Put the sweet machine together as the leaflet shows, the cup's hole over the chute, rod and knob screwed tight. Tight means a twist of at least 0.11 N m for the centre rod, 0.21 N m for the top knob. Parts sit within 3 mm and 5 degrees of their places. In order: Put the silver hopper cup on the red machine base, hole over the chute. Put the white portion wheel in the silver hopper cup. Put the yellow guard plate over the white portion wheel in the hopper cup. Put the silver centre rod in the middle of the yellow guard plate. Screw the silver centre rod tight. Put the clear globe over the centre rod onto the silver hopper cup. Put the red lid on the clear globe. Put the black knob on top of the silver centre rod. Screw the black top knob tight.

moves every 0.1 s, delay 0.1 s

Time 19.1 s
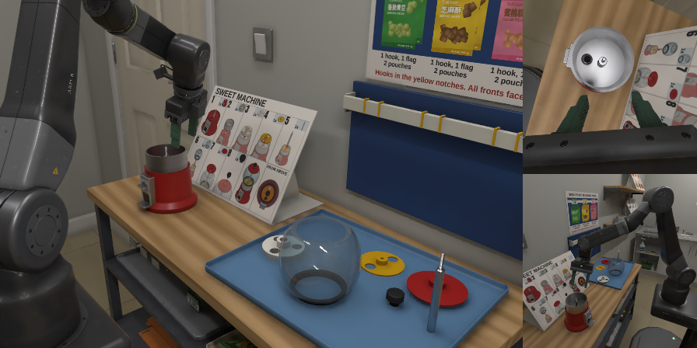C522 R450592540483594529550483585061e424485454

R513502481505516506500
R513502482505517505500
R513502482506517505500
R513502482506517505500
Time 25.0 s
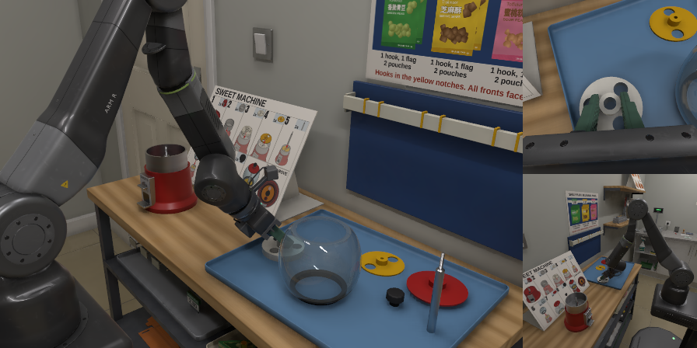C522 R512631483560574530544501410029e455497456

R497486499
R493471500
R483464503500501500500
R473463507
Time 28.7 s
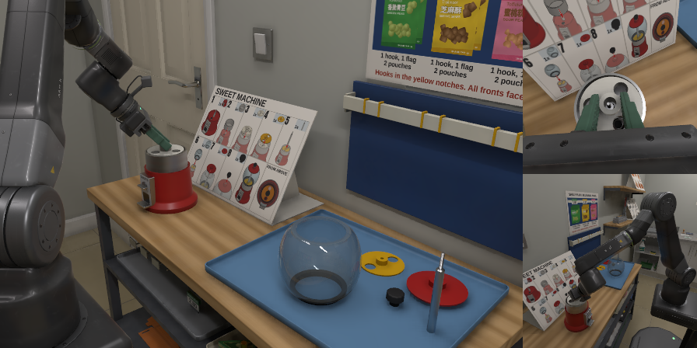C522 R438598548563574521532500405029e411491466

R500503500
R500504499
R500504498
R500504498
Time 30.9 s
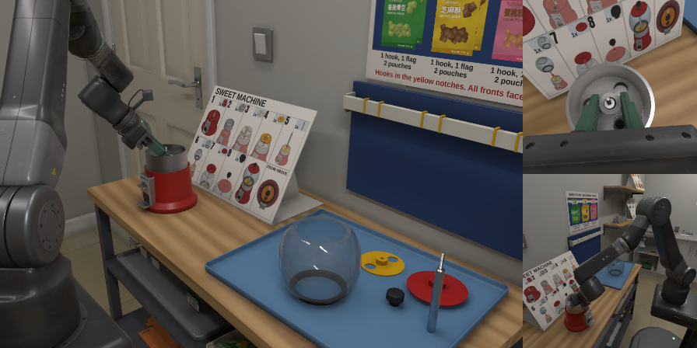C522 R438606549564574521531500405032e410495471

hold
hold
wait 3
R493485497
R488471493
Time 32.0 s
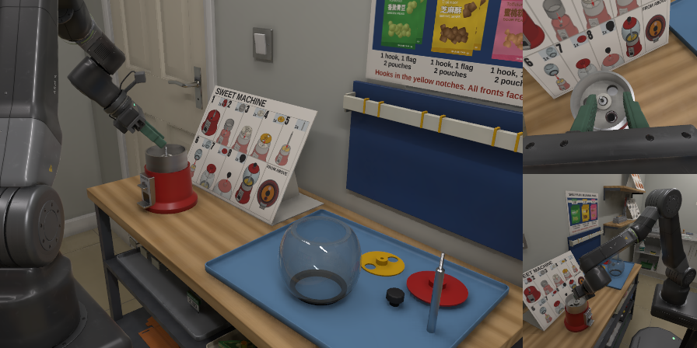C522 R436592542564574521531501405037e410487460

R540490464
R541493466
R542496467500502500500
R544497468500505500500
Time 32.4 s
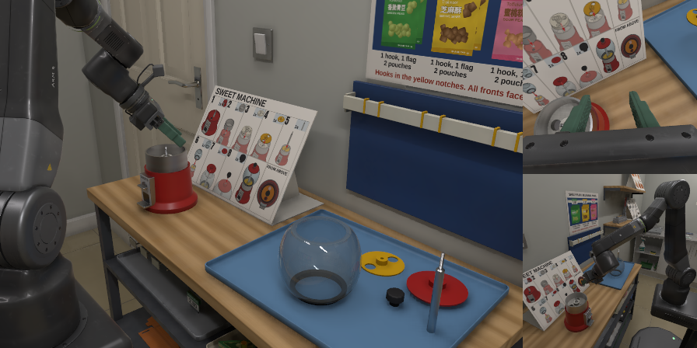C522 R452588527564574521531501405054e416480445

R546497469500508500500
R546499469500511499500
R547500470500514499500
R547501471499515499500
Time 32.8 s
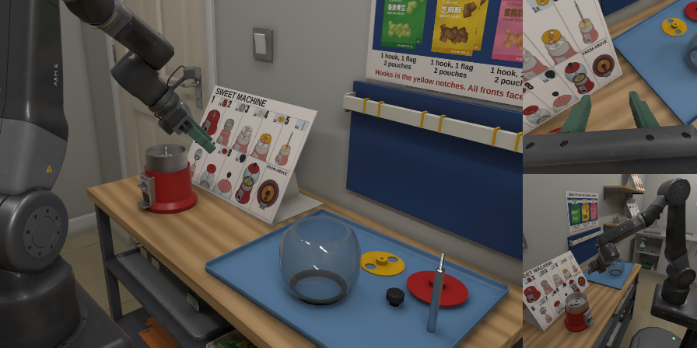C522 R472587513566574514520501402054e422478438

R548502473499516499500
R548503474500517499500
R548504475500518499500
R548505475499518499500
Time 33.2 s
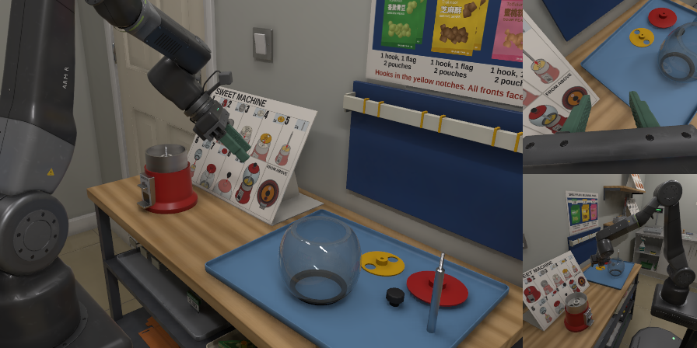C522 R496588500568573495492500400054e432480440

R548507477499519499500
R548508478500519499500
R548510480500518498500
R548511481499518498500
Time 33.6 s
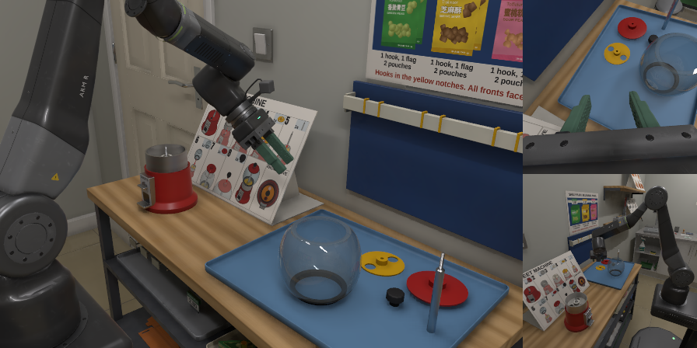C522 R515591491565573478468500405054e442485444

R547514482499517499500
R546518483500516499500
R543522485500516499500
R541527487500515499500
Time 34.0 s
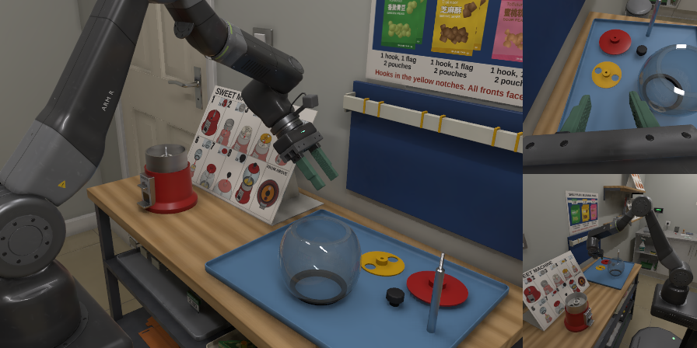C522 R537598483557572461444499417054e459495449

R535533489500513499500
R528536490500511499500
R518533491500508499500
R510527492500505499500
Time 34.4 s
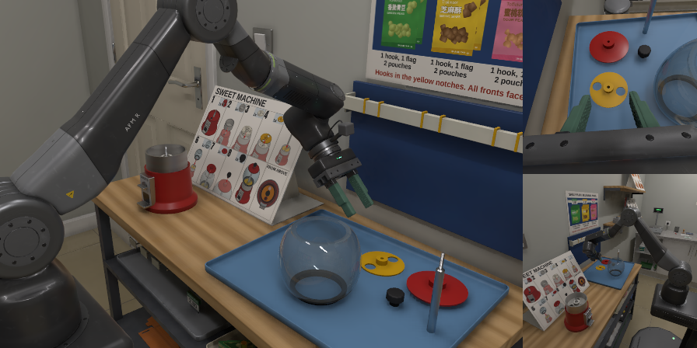C522 R553612477548572449428500431054e475510454

R503514496
R500504499
hold
R499499499500500500500
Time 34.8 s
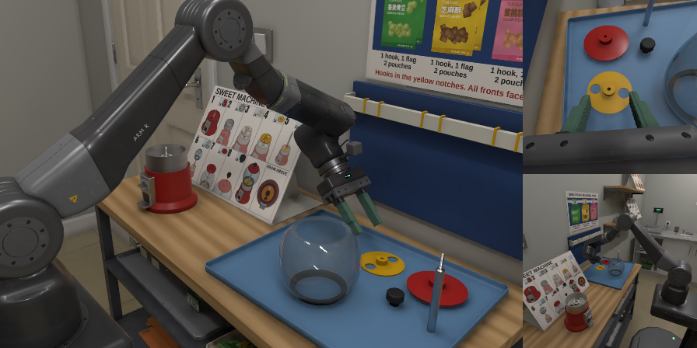C522 R556620475546571447425500434054e479516456

R500500498
R505508494
R511517490
R514523487
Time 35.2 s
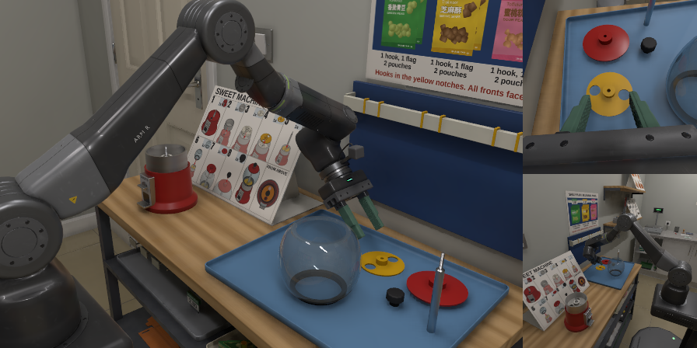C522 R557623474546571447425500434054e480517455

R513524486499500499500
R511521487
R507516491500500500500
R503507495
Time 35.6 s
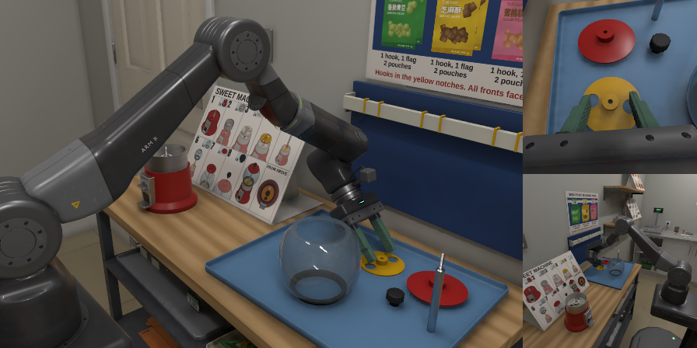C522 R563633468546570446424500435054e486524455

R500501498
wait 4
R499499500
R498499500
hold
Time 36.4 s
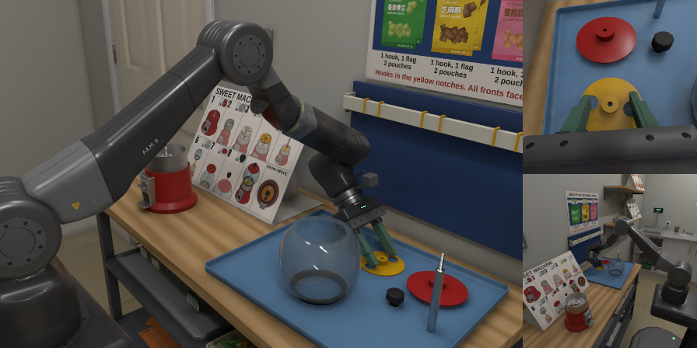C522 R563634468546571446424500434054e487525454

R499499500
hold
R499499500
R499499500500500500460
R499499500500500500460
R499499500500500500460
R499499499500500500460
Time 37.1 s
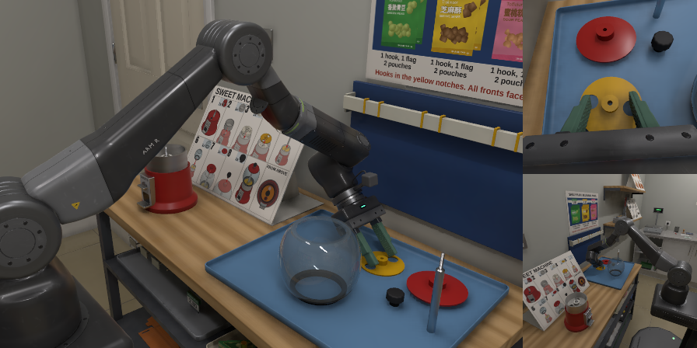C522 R563634468546571446424500434044e487525455

R499499499500500500477
hold
R500491500501499499500
R499476501501496497500
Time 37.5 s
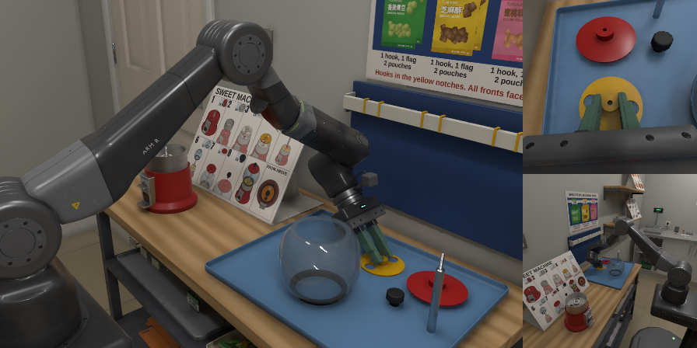C522 R563634468546571447425500434023e487525454

R496464504502492495500
R492459508502487495500
R488461511500483496500
R484467514500482496500
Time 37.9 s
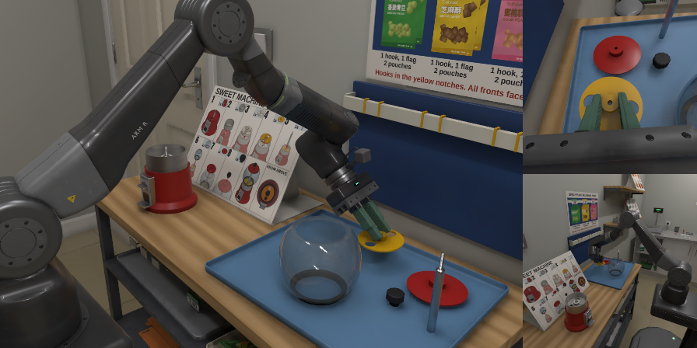C522 R561618470558568456436506423023e480513451

R482473515500482496500
R480476515500482497500
R479479516500482498500
R479481517500482498500
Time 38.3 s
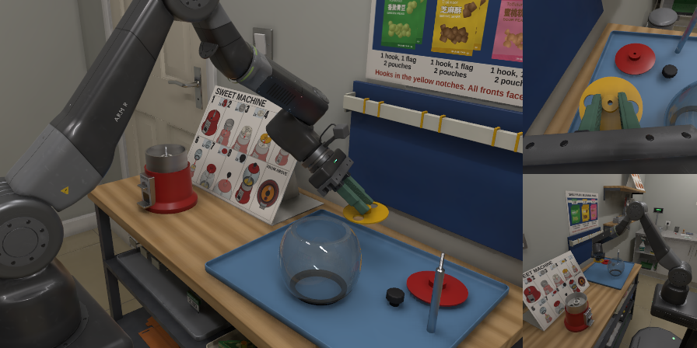C522 R553607477572565475460508409023e467500448

R478484517500482498500
R478485516500482498500
R478486517500482498500
R477488517500482498500
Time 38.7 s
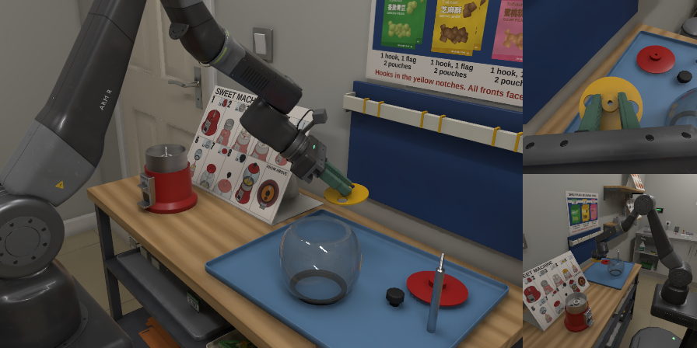C522 R544600485578563496488509401023e457491444

R477489517500482498500
R477489517499482498500
R477490516499482498500
R477491516500482499500
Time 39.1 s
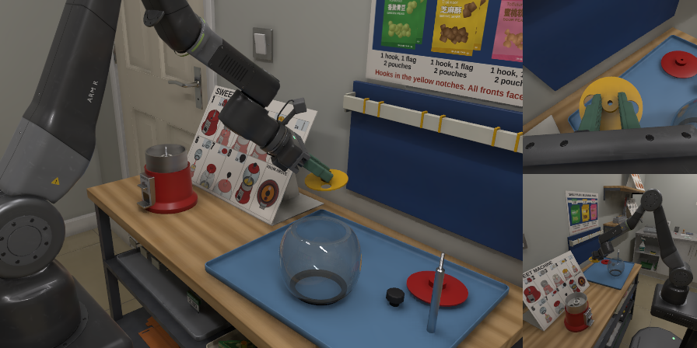C522 R534595493578560517516508402023e449486440

R476492517500481499500
R476493517500481499500
R475493516500482499500
R475493516500482499500
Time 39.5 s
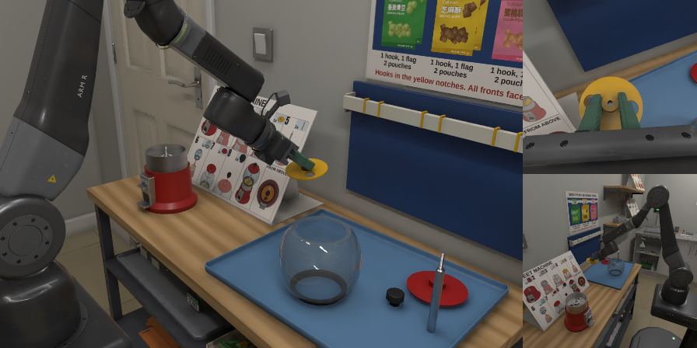C522 R523592501571559538543507410023e443482437

R475493516500481499500
R475494516500481498500
R481495512500486499500
R490498505
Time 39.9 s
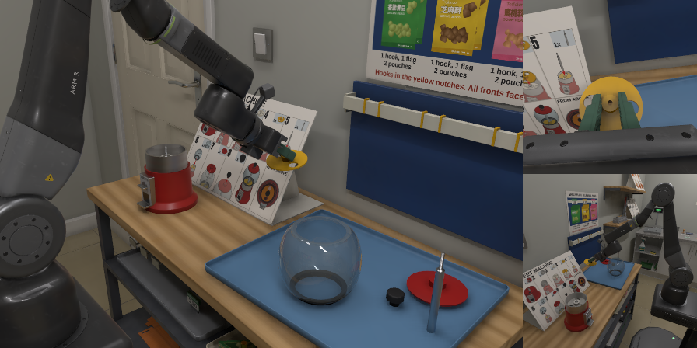C522 R513589508559558556566505425023e439480434

R498499500500499500500
hold
hold
hold
hold
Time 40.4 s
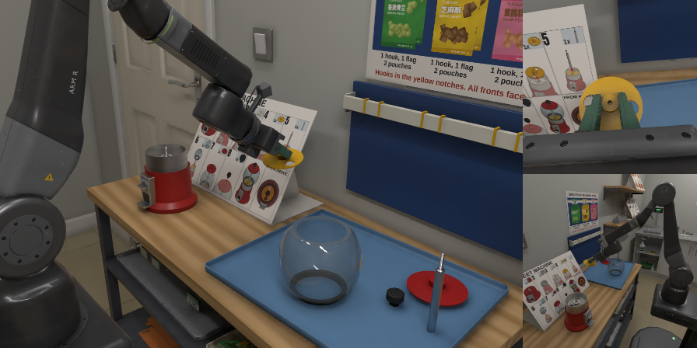C522 R512589509558558558568505427023e439480433

R499500499
hold
R500500499
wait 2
R488497506500492499500
R477496513500484499500
R473495515499481499500
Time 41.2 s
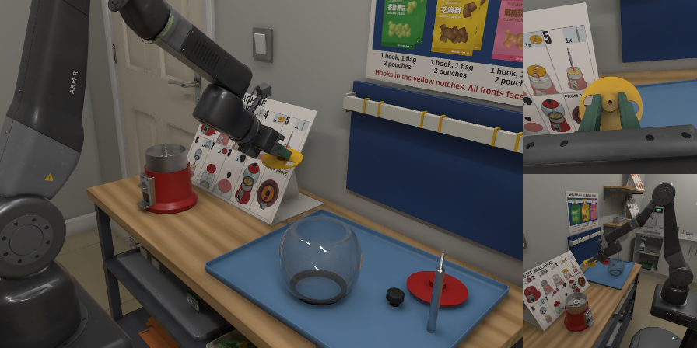C522 R510589510555558560572505430023e439480433

R474495516499481499500
R473496516499482499500
R473497515499482499500
R474496514500481499500
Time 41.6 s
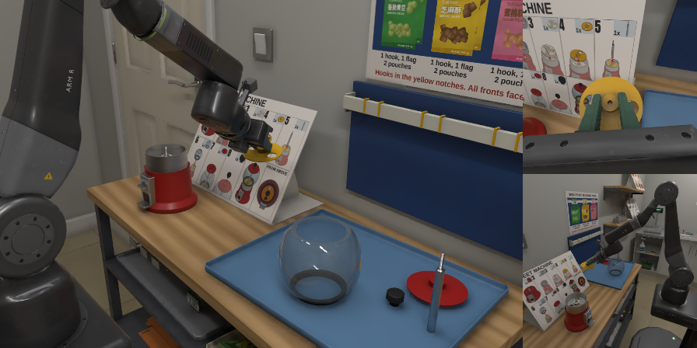C522 R498588517537558572588502453023e436479433

R474497514500481499500
R473498514499481499500
R473498514499482499500
R473497514499482499500
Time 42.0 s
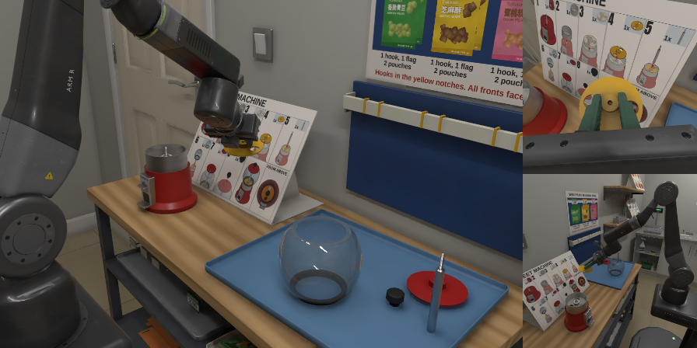C522 R487587524516559579598500480023e436479434

R473498513498482499500
R473499513498481499500
R473499513499481499500
R473499513499482499500
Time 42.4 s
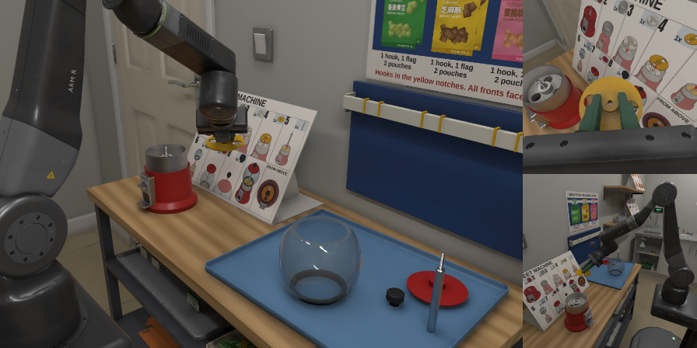C522 R475586530494561579600499508023e435480437

R473500512498482499500
R472501512498482499500
R472501512499482498500
R472501512499482498500
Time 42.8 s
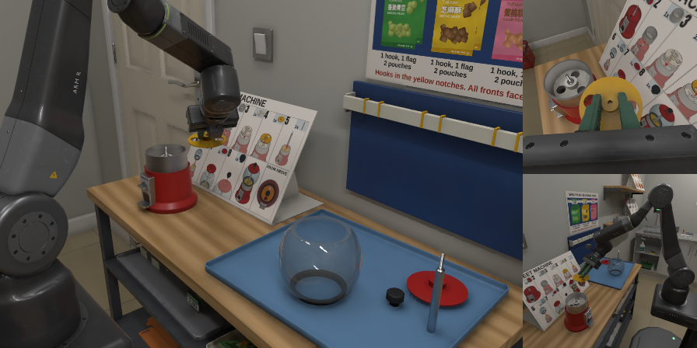C522 R463587536474563573593498536023e436482443

R472501512498482499500
R471502513498481499500
R471504513498481498500
R470505513498482498500
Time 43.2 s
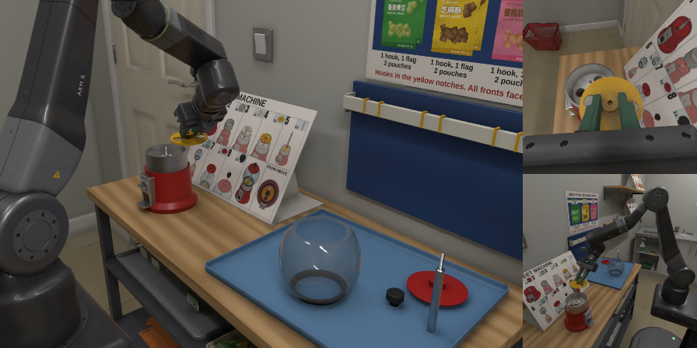C522 R450588542456566561579497561023e435485450

R471507512498483499500
R474511510497484499500
R479514508496487499500
R488509504498493500500
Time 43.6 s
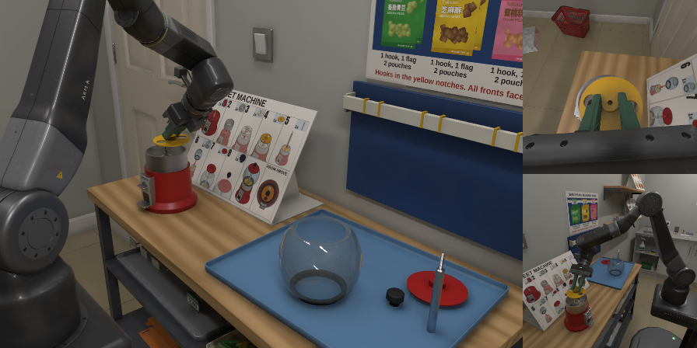C522 R438592548444570544560498580023e434491460

hold
R500498498
R500499499500500500500
hold
